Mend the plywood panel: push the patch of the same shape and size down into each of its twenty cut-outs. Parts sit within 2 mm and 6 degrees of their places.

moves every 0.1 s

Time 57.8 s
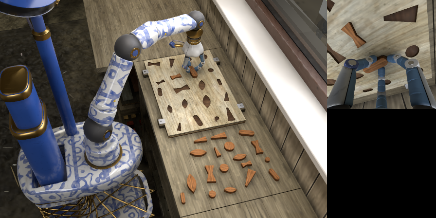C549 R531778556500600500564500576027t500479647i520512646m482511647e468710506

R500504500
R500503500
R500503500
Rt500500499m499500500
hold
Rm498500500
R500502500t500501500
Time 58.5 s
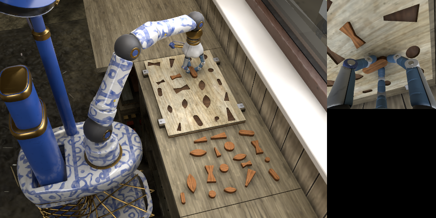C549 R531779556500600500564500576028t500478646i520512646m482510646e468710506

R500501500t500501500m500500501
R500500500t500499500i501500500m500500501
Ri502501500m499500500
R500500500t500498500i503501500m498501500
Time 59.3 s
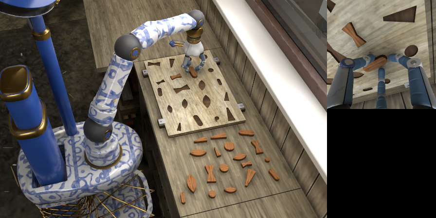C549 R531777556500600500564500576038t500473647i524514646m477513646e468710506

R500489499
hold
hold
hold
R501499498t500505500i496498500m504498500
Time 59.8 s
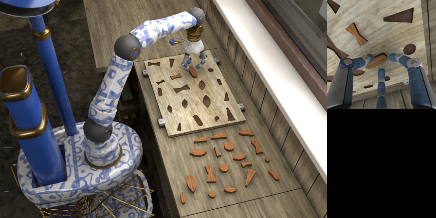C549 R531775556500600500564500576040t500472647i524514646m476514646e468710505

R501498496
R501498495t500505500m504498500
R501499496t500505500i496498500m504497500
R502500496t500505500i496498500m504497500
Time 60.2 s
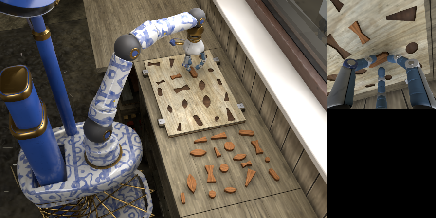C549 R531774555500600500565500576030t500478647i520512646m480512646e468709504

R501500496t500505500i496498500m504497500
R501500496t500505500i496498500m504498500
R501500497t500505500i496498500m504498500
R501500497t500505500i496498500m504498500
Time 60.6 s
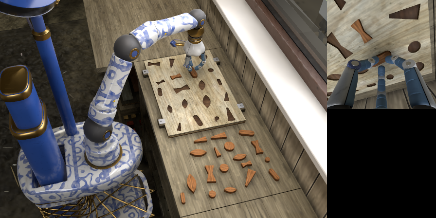C549 R532774553500600500564500576017t500485647i515509646m485508647e468709504

R501500497t500505500i496497500m504498500
R501501497t500505500i496497500m504497500
Rt500505500i496497500m504497500
Rt500505500i496498500m504497500
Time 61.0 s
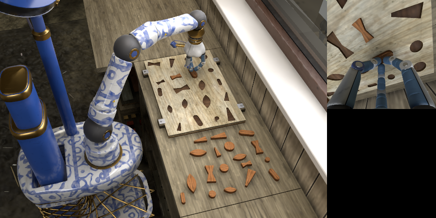C549 R532775552500600500564500576006t500491647i511506647m490505647e468709503

R500501500t500505500i496498500m505498500
R500506500t500504500i496498500m505498500
R500510500i495497500m505497500
R500511500
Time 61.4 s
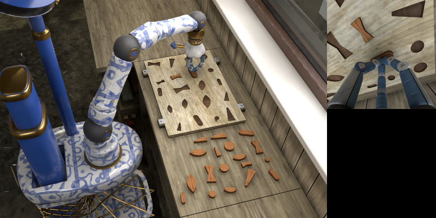C549 R532776552501600500564499576000t500494647i508505648m493505647e468709503

R499514500t500507496i492495495m508495495
R499515500t500513493i485491490m515491490
R499515500t500518490i480488485m521488485
R500515501
Rt500516491
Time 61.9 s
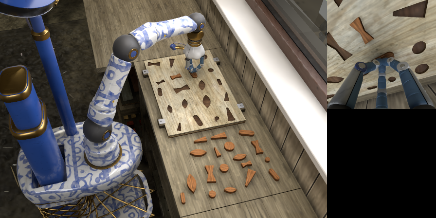C549 R532777552501600500565499576000t500496646i506505646m495505646e468708503

Rm519487486
hold
R501512500t500515491i482488487m519487487
R500501497t500504496i491494493m509493493
R500489491t500484500i510505499m490504499
R499486477500503500500t500474500i523512500m476512500
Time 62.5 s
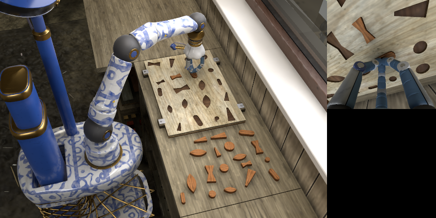C549 R532776550500600500565500576000t500492646i507504645m493504645e468708502

R498490464500506500500i524514501m476514501
R499496455500507500500t500482500
R499498451500507500500t500491500
R498499449500507500500
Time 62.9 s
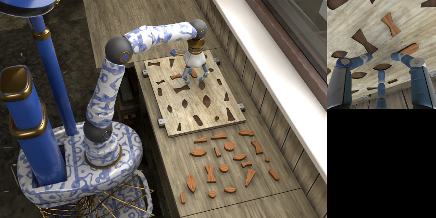C549 R531773532500600500572499570052t500466646i530517646m470517646e462702491

R498499449500507500500
R498499449499507500500
R498500448499507501500
R498500449499507501500
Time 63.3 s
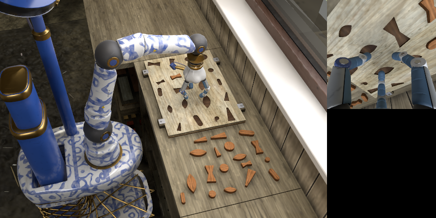C549 R530773509500600501579499562055t500465646i531518646m469518646e455698481

R498499449499506500500
R498499449499506500500
R498499448499507500500
R499500449499507500500
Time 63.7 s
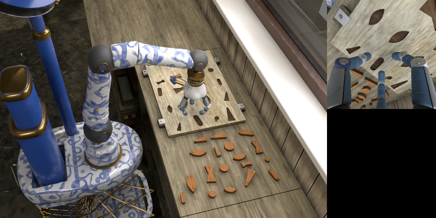C549 R529773487500600500584500554055t500465646i531518646m469518646e450696474

R498500449500507500500
R498500449500507500500
R498500449499507500500
R498500449499507500500
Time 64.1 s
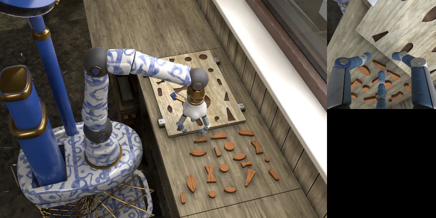C549 R528773464500600501589499545055t500465646i531518646m469518646e448696470

R498499448499507500500
R499499448499507500500
R499500449499507500500
R498501449499507500500
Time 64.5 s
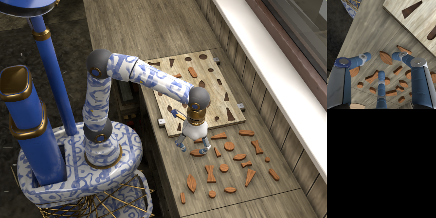C549 R527773442500600501594499535055t500465646i531518646m469518646e452697469

R498502449499507500500e520504500
R499504451499506500500
R499506456499506500500
R498509465499507500500
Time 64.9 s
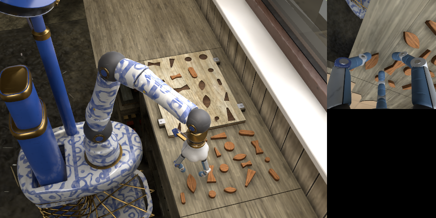C549 R526775421500600501597500525055t500465646i531518646m469518646e462699468

R499511476499507500500
R500511487499506500500
R500508495500505500500
R500504499
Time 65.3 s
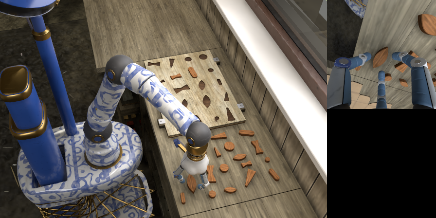C549 R525779414500600500599500516055t500465646i531518646m469518646e466701467

hold
R500500500
hold
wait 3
R500505500500501500500
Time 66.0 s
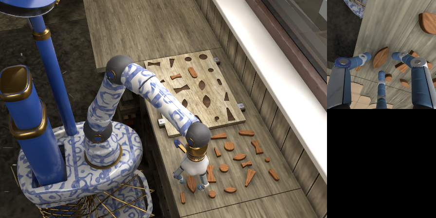C549 R525779414500600500599500516055t500465646i531518646m469518646e467701467

R500510500
R500510500500501500500
R500506500
hold
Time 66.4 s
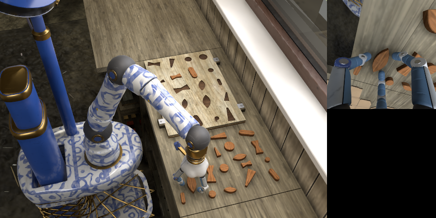C549 R525783414500600500599500514055t500465646i531518646m469518646e468701467

hold
hold
R500500500t500513500i493496500m506496500
hold
hold
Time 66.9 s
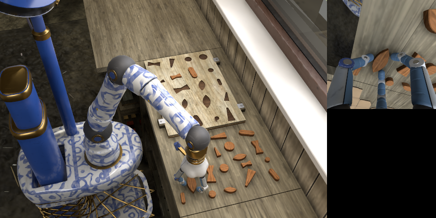C549 R525783414500600500599500514043t500474647i527515646m473515647e468701467

hold
Rt500502500m502499500
Rt500503500i497498500m503498500
Rt500504499m504497499
Rt500505499i496497500m505497499
Rt500506498m506496499
Ri495496499m506496498
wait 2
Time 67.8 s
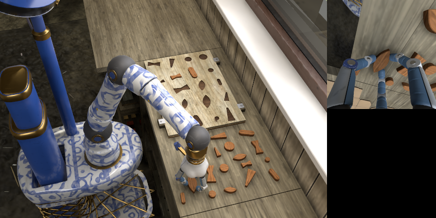C549 R525783414500600500599500514037t500477647i525514647m476515647e468701467

R500491500
R500482502
R502477513
R505477525500501500500
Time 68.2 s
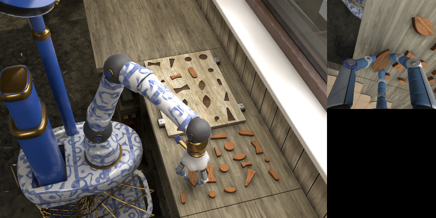C549 R526776418500600500599500514037t500477647i525514648m476515647e465700467

R508483537
R509491544500501500500
R509496548500502500500
R509498549
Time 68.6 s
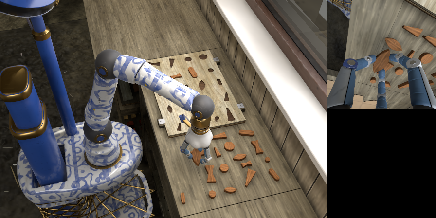C549 R530772437500600499599500512037t500477647i525514648m476515647e458698470

R509499548501501500500
R509500548501501500500
R510500548
R510500548501501500500
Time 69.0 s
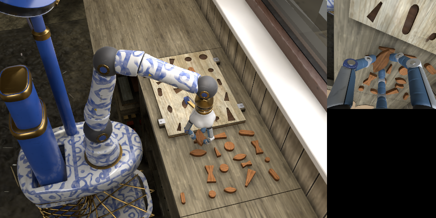C549 R534772458500600500599500511037t500477647i525514648m476515647e456697473

R509500548501502500500
R509500549
R509500549500501500500
R509500548
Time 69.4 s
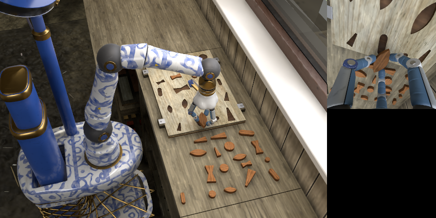C549 R538772476500600499600500509037t500477647i525514648m476515647e458698478

R510501547501501500500
R510501547501501500500e511506520
R509503546501501500500
R508505544501501500500
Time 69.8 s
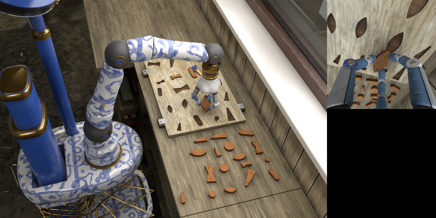C549 R543773499500600500600500507037t500477647i525514648m476515647e463701486

R507507535500501500500
R505508525500501500500
R502508514501502499500
R501506506
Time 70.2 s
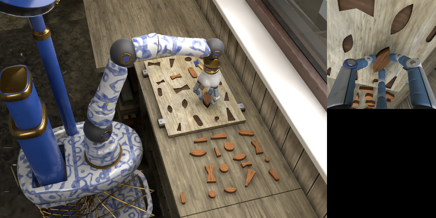C549 R545776509500600500600500505037t500477647i525514648m476515647e467704491

R500503502
hold
hold
hold
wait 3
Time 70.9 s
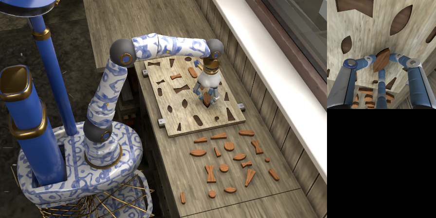C549 R545776509500600500600500504037t500477647i525514648m476515647e467704491

R500503499
R501505499
R501505499
R500505500
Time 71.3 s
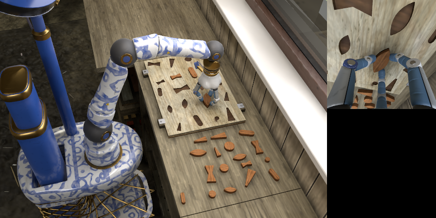C549 R545778509500600500600500504037t500477647i525514648m476515647e467704491

R500504500500501500500
R500504500
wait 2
R500501500t500500499i500500499m499499500
R500500500t500500499i500500499
Rt500499500i501500500m499500500
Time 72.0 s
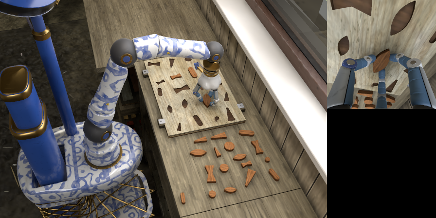C549 R545779509500600500600500504039t500475647i525515647m475516647e467704492

Ri501500500m499500500
R500499500t500499501i502501501m499501500
R500497500t500498500i502501500m498501500
R500491500t500493500i505502500m495502500
R500486500t500492500m495502500
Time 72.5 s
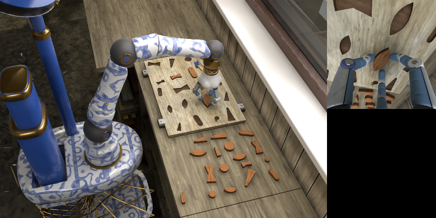C549 R545777509500600500600500504047t500471647i528517647m472517647e467704491

R500490500t500494500i502501500m497501500
R500496500i500500499m500499499
hold
Rm501499500
Rt500505499i497498500m502499500
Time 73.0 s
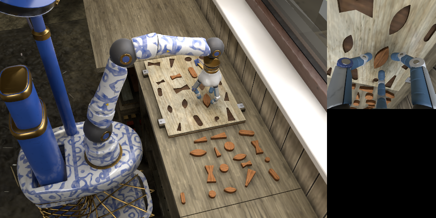C549 R545775509500600500600500504050t500467647i529517646m471517646e467703491

R500499500t500507499i496498500m503498500
R499498500i496498500m504498500
Rt500505500i496498500m504498500
Rt500504500i496498500m504498500
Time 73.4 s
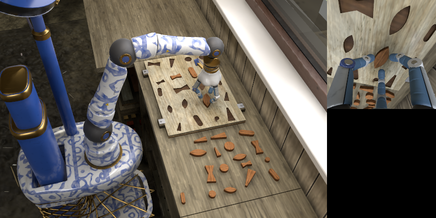C549 R545774509500600500600500504040t500474646i525515646m475515646e466703491

Rt500504500i496498500m504498500
Rt500505500i496497500m504498500
Rt500505500i496497500m504498500
Rt500505500i496497500m504497500
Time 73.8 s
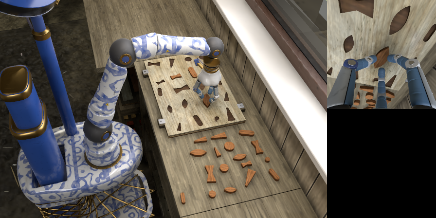C549 R545774509500600500600500504029t500480646i520512647m479512646e466703491

R499500500t500505500i496498500m504497500
Rt500505500i496498500m504497500
Rt500505500i496498500m504498500
R500501500t500505500i496498500m504498500
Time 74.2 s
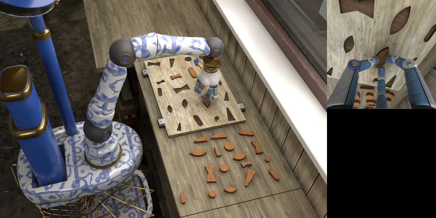C549 R545774509500600500600500504018t500486646i516509647m484509646e466703491

Rt500505500i496498500m504498500
R500501499t500505500i496497500m504498500
Rt500505500i496497500m504497500
R500501500t500505500i495497500m504497500
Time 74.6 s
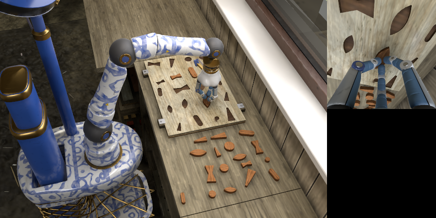C549 R545775509500600500600500504007t500492647i511506647m488507647e466703491

R500506500t500504500i495498500m504497500
R500510500i495498500m505498500
R500510500i495497500m505497500
R500512500m505498500
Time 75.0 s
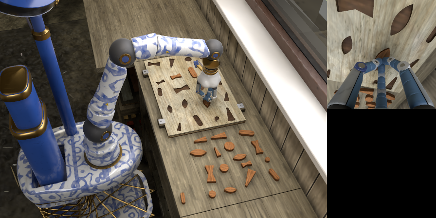C549 R545777509501600500600499504000t500494647i508505647m492504647e466703491

R500514500t500504498i495497497m504498498
R500514500t500510495i488493493m511494493
R500515500t500516491i482489487m518490487
Rt500517490i480488486m519489486
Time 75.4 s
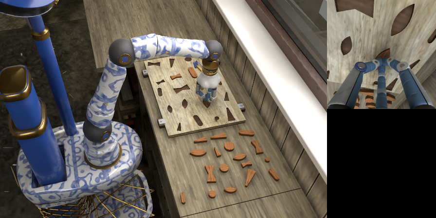C549 R544778509501600501600499504000t500496646i506505646m494504646e466703491

Rt500516491
Rm518489487
R502511500t500515492i482488488m518489488
R504499497t500507495i490492492m510493492
R507487493t500491499i505501498m495502498
R514484483500501500500t500481500i515508500m485508500
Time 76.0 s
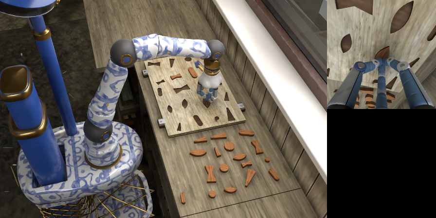C549 R545777508500600500600500504000t500495646i506504646m494504646e467704491

R522489473500502500500t500481501i516509501m485509501
R531496464500503500500m488507502
R535498458500503500500
R536500456500503500500
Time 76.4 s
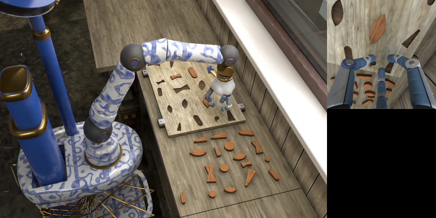C549 R558772493500600500600500500034t500475647i522513646m479512646e477708489

R536502457500503500500
R533505460500504499500
R529507464500504499500
R522510473499503499500
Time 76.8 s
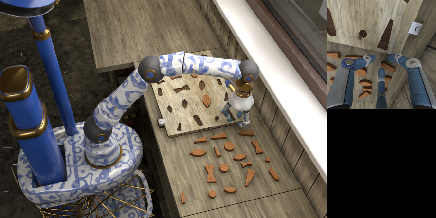C549 R572774475499600500600501494035t500475647i522513646m478513646e492717483

R516512482500503499500
R508510490500503499500
R503508495500503500500
hold
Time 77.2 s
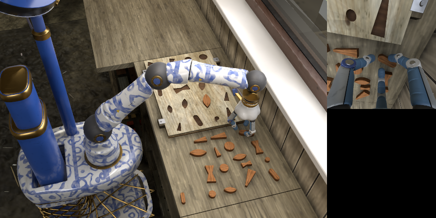C549 R576778470500600500599500490035t500475647i522513646m478513646e497721481

hold
R500500501
hold
hold
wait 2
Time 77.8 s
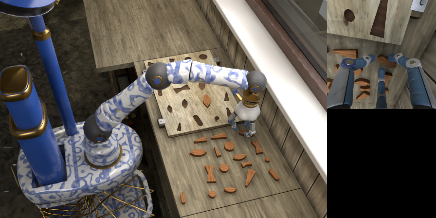C549 R576779470500600500599500489035t500475647i522513646m478513646e497721481

R501505500500501500500e500502505
R501510500
R501510500
R500506499
